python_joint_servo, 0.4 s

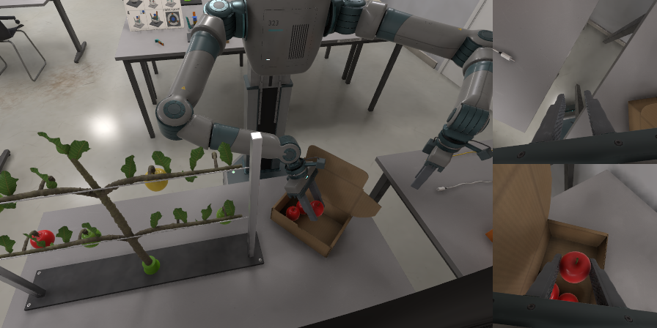R joints 73 27 -98 103 -131 51 41, 642 22 121, 37 41 -83, 74 -67 0, 51. L joints 86 54 -96 97 86 -81 -95, 619 368 198, 0 0 -100, 67 -74 0, 36. Torso joints 779. Camera 1071 -287 887, -66 10 -75, 14 99 1
right.servo_j([1.271, 0.464, -1.704, 1.796, -2.281, 0.891, 0.711])
right.gripper.move(0.051)
left.servo_j([1.499, 0.948, -1.667, 1.685, 1.505, -1.417, -1.664])
left.gripper.move(0.036)
torso.move(0.779)

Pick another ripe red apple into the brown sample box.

right.servo_j([1.241, 0.456, -1.710, 1.761, -2.304, 0.866, 0.701])
right.gripper.move(0.045)
